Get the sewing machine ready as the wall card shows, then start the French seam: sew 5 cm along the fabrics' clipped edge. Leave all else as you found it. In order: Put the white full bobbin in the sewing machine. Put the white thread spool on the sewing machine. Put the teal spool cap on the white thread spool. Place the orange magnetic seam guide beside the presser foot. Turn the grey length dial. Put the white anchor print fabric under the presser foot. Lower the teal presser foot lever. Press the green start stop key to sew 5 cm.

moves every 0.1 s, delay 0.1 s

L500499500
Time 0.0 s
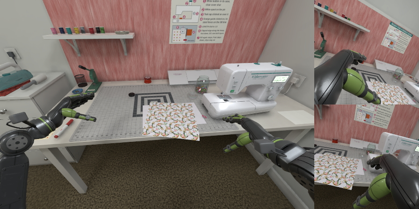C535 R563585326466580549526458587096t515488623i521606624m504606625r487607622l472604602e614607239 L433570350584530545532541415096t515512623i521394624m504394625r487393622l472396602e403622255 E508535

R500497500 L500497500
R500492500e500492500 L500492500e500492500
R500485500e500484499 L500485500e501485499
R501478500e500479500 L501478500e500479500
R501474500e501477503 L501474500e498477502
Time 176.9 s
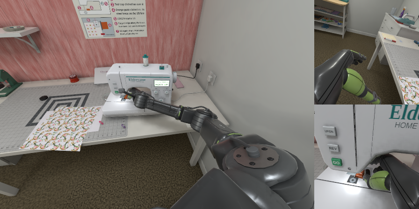C542 R454623402443577530514473595000t522565609i521608623m505540564r490538559l478538554e548595333 L357608273466562571590500543096t515512623i521394624m504394625r487393622l472396602e429630203 E465542

R498504498502505498500
R496506498504509496500
R494508497505511495500t500500499
R493507498504509496500t500501499i500502499
R494505499503505498500
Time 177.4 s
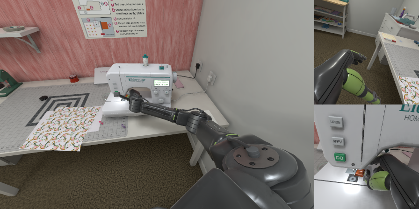C542 R452626402451578540524468592000t521564609i521607624m505540564r490538559l478538554e541598331 L357608273466562571590500543096t515512623i521394624m504394625r487393622l472396602e429630203 E465542

R494503500t500501499
R495502500i500502499
R495500500
R495499500t500501499
R495499500i500502499
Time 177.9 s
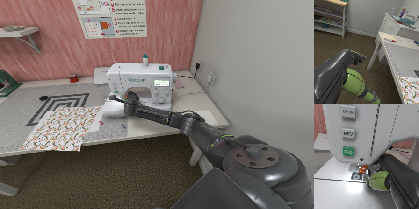C542 R449629403455577544527465590000t522565608i521605625m505540564r490538559l478538554e536599330 L357607273466562571590500543096t515512623i521394624m504394625r487393622l472396602e429630203 E465542

R495498499500500499500i501502499
hold
hold
R498498498
R501497497500498499500
R505497497500497500500
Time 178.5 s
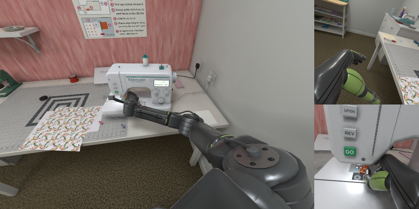C542 R449629403454577545528465589000t522566607i522604625m505540564r490538559l478538554e534599330 L356607273466562571590500543096t515512623i521394624m504394625r487393622l472396602e429630203 E465542

R508496497500496501500
R510494497500494501500
R510493498500493501500i499503499
R508495499499494501500i499503499
R505496499499496501500
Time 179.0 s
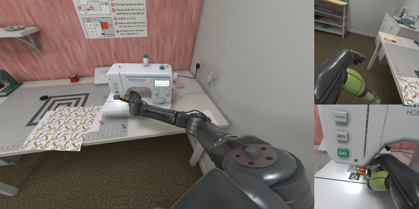C542 R452627402449576541520465591000t522566607i522603625m505540564r490538559l478538554e543599331 L357608273466562571590500543096t515512623i521394624m504394625r487393622l472396602e429630203 E465542

Ri500503499
Ri501503499
hold
Ri501503499
Rt499494504i500503499
Rt499493505i500503499
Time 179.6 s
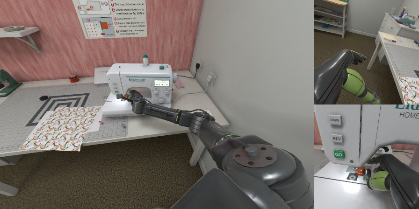C542 R453626402447576538517466592000t522566607i522608623m505540564r490538559l478538554e546598331 L357608273466562571590500543096t515512623i521394624m504394625r487393622l472396602e429630203 E465542

hold
hold
Rt500498501
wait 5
R499499500499500502500
R497499501497501504500
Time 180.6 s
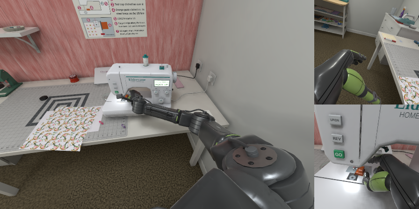C542 R453626402447576538517466592003t521558612i522611622m505540564r490538559l478538554e546598331 L357608273466562571590500543096t515512623i521394624m504394625r487393622l472396602e429630203 E465542

R495500502495503505500e494498502
R494500502495503505500
R494500502497502503500
R495499501
R496500501
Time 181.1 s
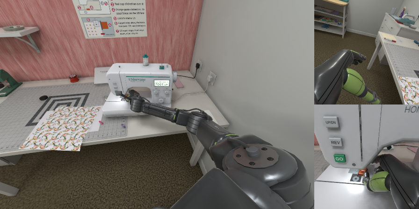C542 R450626403443574535523474594003t521558612i522611622m505540564r490538559l478538554e542597331 L357607273466562571590500543096t515512623i521394624m504394625r487393622l472396602e429630203 E465542

R496500501
R498499501
R500499501
hold
hold
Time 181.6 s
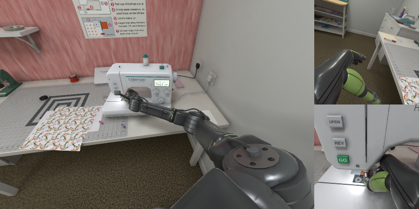C542 R449627404443574535523474594003t521558612i522611622m505540564r490538559l478538554e540598331 L357607273466562571590500543096t515512623i521394624m504394625r487393622l472396602e429630203 E465542

hold
Ri500497501
Ri500495502
Ri500495502
Ri500495502
Ri500495502
Ri500497501
Ri501500500
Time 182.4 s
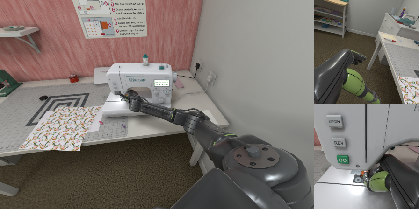C542 R449627404443574535523474594000t521558612i522604625m505540564r490538559l478538554e540598331 L357607273466562571590500543096t515512623i521394624m504394625r487393622l472396602e429630203 E465542

Ri500502499
Ri500502499
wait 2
Rt500499501
Ri500504499
hold
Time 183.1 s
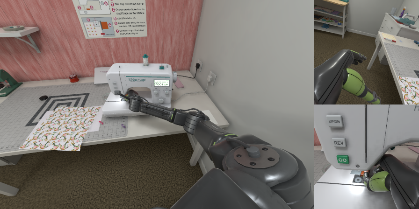C542 R449627404443574535523474594000t521557613i522600626m505540564r490538559l478538554e540598331 L357607273466562571590500543096t515512623i521394624m504394625r487393622l472396602e429630203 E465542

Rt500500501
Ri500502499
hold
Ri500504499
Ri500503499
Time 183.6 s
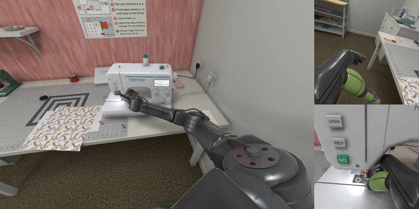C542 R449627404443574535523474594000t521557614i521601626m505540564r490538559l478538554e540598331 L357607273466562571590500543096t515512623i521394624m504394625r487393622l472396602e429630203 E465542

Ri500502499
hold
hold
hold
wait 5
R501498499500499500500
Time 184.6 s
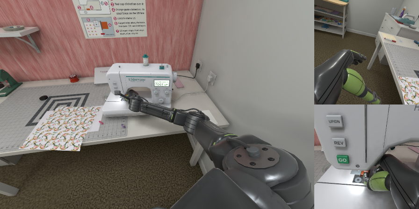C542 R449627404443574535523474594000t521557614i521599626m505540564r490538559l478538554e540598331 L357607273466562571590500543096t515512623i521394624m504394625r487393622l472396602e429630203 E465542

R502498499500498500500
R503499500500497500500
R503499500500497500500
R503499499500497500500
R503499499500497500500
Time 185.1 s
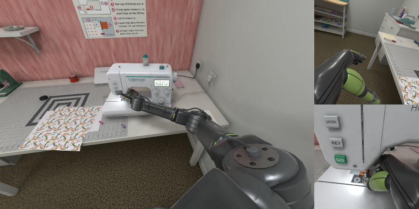C542 R450627404441574532519474595000t521557614i521599626m505540564r490538559l478538554e542597332 L357607273466562571590500543096t515512623i521394624m504394625r487393622l472396602e429630203 E465542

R503499500500498500500
R503499500500498500500
hold
hold
hold
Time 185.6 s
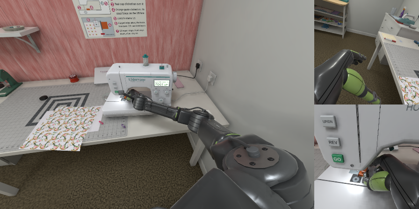C542 R451627404440574530516474595000t521557614i521599626m505540564r490538559l478538554e545596332 L357607273466562571590500543096t515512623i521394624m504394625r487393622l472396602e429630203 E465542

R499499499t500499501i501503499
R498499498500502500500
R497498498500503500500t503499500
R496498498500503500500t503497500
R496498499501503500500t501500499i500506498
R497499499500503500500t498501500
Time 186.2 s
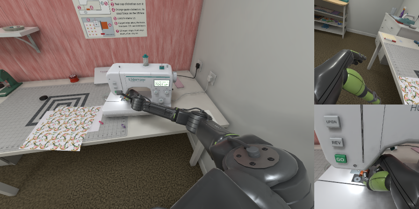C542 R449627404441574532519474595000t523556614i522599626m505540564r490538559l478538554e542597332 L357607273466562571590500543096t515512623i521394624m504394625r487393622l472396602e429630203 E465542

R499499499i500505499
Rt498501501i500502499
Rt499500501i500499500
Ri500495501
Rt502508496i499500500
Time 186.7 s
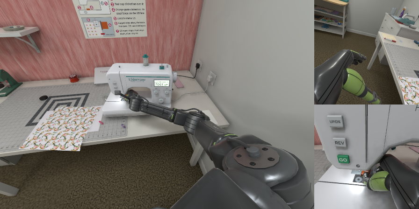C542 R449627404442574533522475594000t521557615i522601625m505540564r490538559l478538554e541597332 L357607273466562571590500543096t515512623i521394624m504394625r487393622l472396602e429630203 E465542

Ri500493501
Rt501506496i500494501
Rt501502498
Rt503499500i500491501
Rt502497500i499490501
Rt501497501
Rt500497500
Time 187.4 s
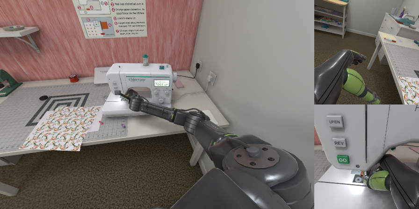C542 R449627404442574534522474594000t524561613i522594626m505540564r490538559l478538554e541597331 L357607273466562571590500543096t515512623i521394624m504394625r487393622l472396602e429630203 E465542

Rt500500499
Rt501504497
Rt499508495i500493501
Rt498508495
Rt501510493
Rt503510493
R501499499501499500500t503511492
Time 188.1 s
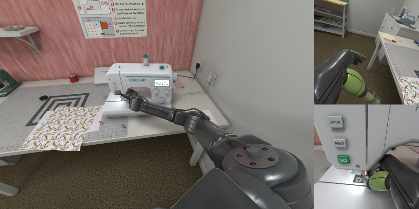C542 R449627404442574533522475594000t524562611i522595626m505540564r490538559l478538554e541597331 L357607273466562571590500543096t515512623i521394624m504394625r487393622l472396602e429630203 E465542

Rt503511492
R502498499500499500500
R503498500500498500500t502510493
R504498500500498500500
R504498500500498500500
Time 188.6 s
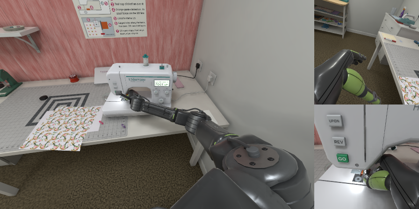C542 R449627403441574532519474595000t526564611i522596626m505540564r490538559l478538554e542597332 L357607273466562571590500543096t515512623i521394624m504394625r487393622l472396602e429630203 E465542

R504498501500498500500
R505498501
R505498501500499500500
hold
hold
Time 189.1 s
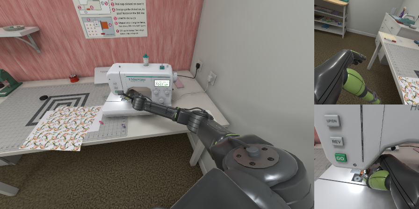C542 R450627403440574530515474595000t527563611i523596626m505540564r490538559l478538554e544597332 L357607273466562571590500543096t515512623i521394624m504394625r487393622l472396602e429630203 E465542

hold
R504498499
R503498498
R502499496
R502499494
R502499493
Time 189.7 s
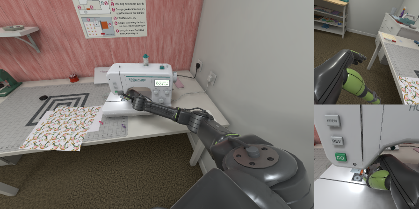C542 R450627402440575530515474595000t527566610i523598626m505540564r490538559l478538554e545597332 L357607273466562571590500543096t515512623i521394624m504394625r487393622l472396602e429630202 E465542

R501499493t503497500
R501499494t505493502
R500499496t506490503
Rt504493502
Rt501498499
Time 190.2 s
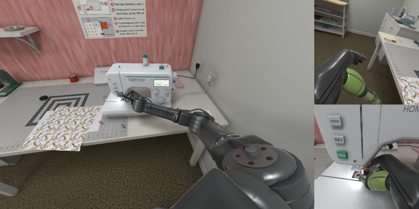C542 R450627400440574530516474595000t532557613i522590627m505540564r490538559l478538554e545598331 L357607273466562571590500543096t515512623i521394624m504394625r487393622l472396602e429630203 E465542

Rt500505496i500496500
hold
R500499499500499500500
R502498499500497500500t498504498i500496500
R504498498500494500500t496503498
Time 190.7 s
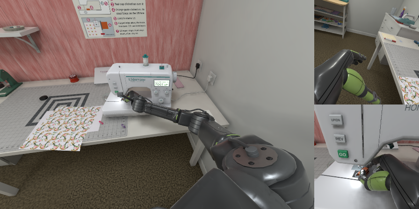C542 R450627400440574529515474596000t533557611i522589627m505540564r490538559l478538554e545598331 L357607273466562571590500543096t515512623i521394624m504394625r487393622l472396602e429630203 E465542

R506498498500489501500
R508498498500485501500t496503498i500495500e520486506
R508498499500484500500t497504498e519483507
R506499500500485500500t497504498i500494501e515483507
R505500500500488500500e510485506
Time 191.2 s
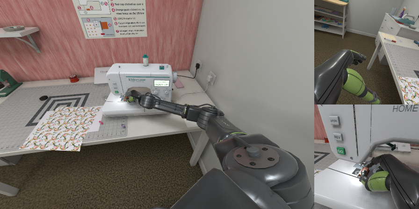C542 R453627399434574514492475596000t529557611i521590627m505540564r490538559l478538554e554593333 L357607273466562571590500543096t515512623i521394624m504394625r487393622l472396602e429630203 E465542

R504499500500492500500e507488504
R502499500500496501500e504493502
R501499499
hold
hold
